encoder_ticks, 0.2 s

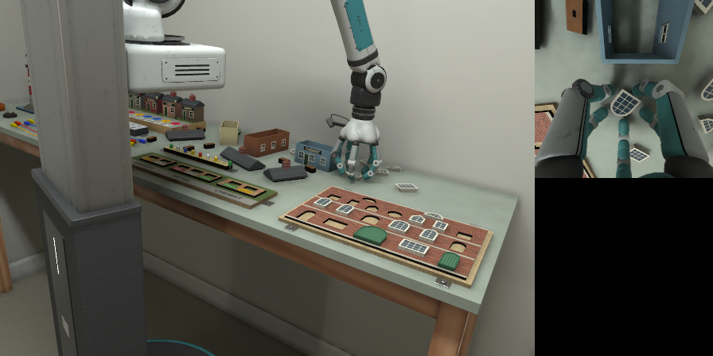R joints 15 55 97 1 28 29, 577 -138 872, 0 0 -100, 71 -71 0, 52, tips 0 -34 147, 32 -11 147, 20 28 146, -20 28 147, -33 -11 146. Torso joints 829. Base. Camera -316 -819 1244, 61 71 -35, 77 -63 6
2220,2678,3152,2054,2362,2380,52,0,-34,147,32,-11,147,20,28,146,-20,28,147,-33,-11,146,829,0,0,2048

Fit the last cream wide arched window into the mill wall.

2220,2684,3150,2055,2358,2380,42,0,-27,147,27,-8,147,18,24,146,-17,23,147,-29,-9,146,829,0,0,2048
